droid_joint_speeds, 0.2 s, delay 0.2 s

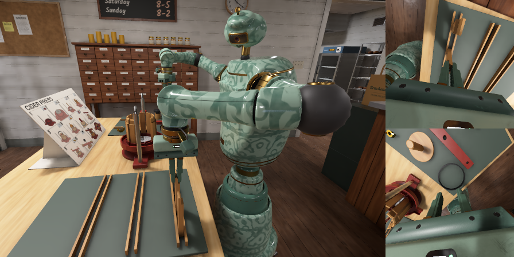R joints 137 64 -116 117 -107 110 -130, 420 -308 230, 0 1 -100, -59 -81 -1, 34. L joints 125 79 -119 119 -119 102 -80, 401 387 127, 0 0 -100, 100 5 0, 6. Torso joints 297. Base. Camera 417 831 442, -13 -93 -36, -99 13 2

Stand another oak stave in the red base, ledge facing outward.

[-0.01, 0.00, 0.00, 0.00, 0.00, -0.01, 0.00, 0.69, 0.20, -0.48, 0.24, -0.06, 0.33, 0.25, -0.52, 1.00, 0.002, 0.000, 0.000, 0.00]
